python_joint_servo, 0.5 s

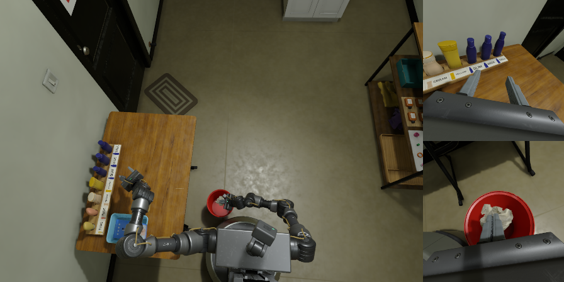R joints 38 0 -90 76 -26 -29 -133, 364 186 294, 11 64 -76, 98 -17 0, 2. L joints 19 134 -23 120 -52 -22 -15, 390 712 888, 53 68 -50, 79 -61 0, 56. Torso joints 370. Base. Camera 38 122 2344, 36 8 -93, 8 -100 -5
right.servo_j([0.663, 0.005, -1.572, 1.324, -0.454, -0.512, -2.328])
right.gripper.move(0.002)
left.servo_j([0.324, 2.339, -0.404, 2.091, -0.904, -0.390, -0.263])
left.gripper.move(0.056)
torso.move(0.370)
base.move(0.000, 0.000, 0.000)

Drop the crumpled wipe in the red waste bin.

right.servo_j([0.610, -0.084, -1.636, 1.028, -0.331, -0.332, -2.438])
right.gripper.move(0.000)
left.servo_j([0.324, 2.338, -0.404, 2.091, -0.903, -0.391, -0.263])
